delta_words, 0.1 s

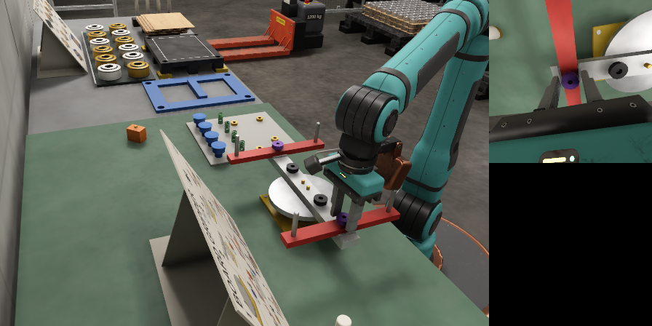R 217 530 637, 0 100 0, -45 0 89, 38. Base. Camera 632, 2 54 84, 100 -4 0

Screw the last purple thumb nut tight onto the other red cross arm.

R right 1 ccw 6 B500500500
